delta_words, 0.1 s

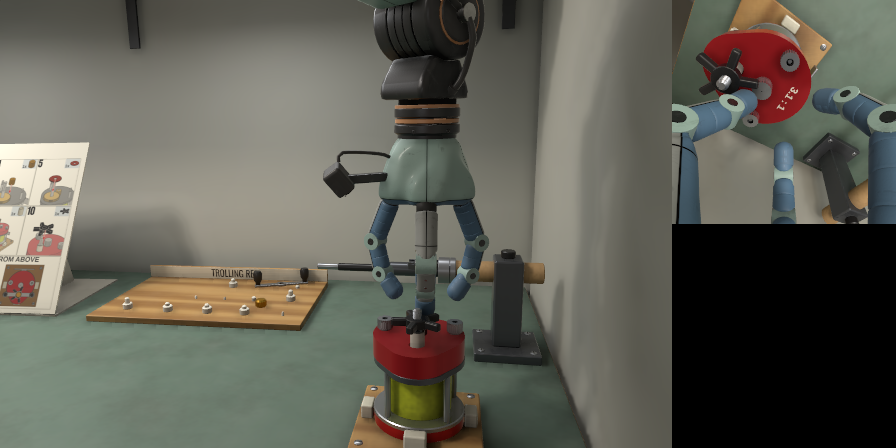R 83 174 522, -1 100 0, 15 0 99, 51, tips 0 -32 147, 29 17 147, -30 17 146. Base. Camera 309, 0 20 98, 100 3 0

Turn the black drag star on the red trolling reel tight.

R right 10 near 16 tipaway 0 open 1t500499500i500500501m501500500 B500500500
